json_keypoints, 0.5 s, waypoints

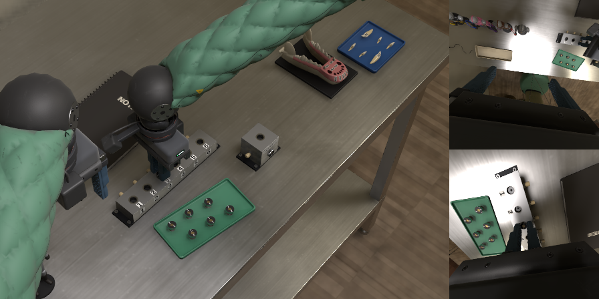R 758 93 48, 0 0 -100, 100 -1 0, 13. L 647 346 305, 0 0 -100, 0 -100 0, 110. Camera 152 577 1147, 41 -44 -80, -70 -72 4
{"right": {"points": [757.8, 93.4, 167.8, 741.2, 93.1, 47.9, 773.9, 92.7, 47.8]}, "left": {"points": [647.6, 346.1, 424.6, 647.2, 280.9, 304.7, 647.1, 410.9, 304.5]}}

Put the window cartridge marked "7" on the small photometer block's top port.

{"right": {"points": [755.9, 93.0, 180.5, 731.7, 93.0, 60.5, 780.1, 92.3, 60.5]}, "left": {"points": [645.5, 345.2, 426.1, 645.2, 280.0, 306.2, 645.3, 410.0, 306.0]}}
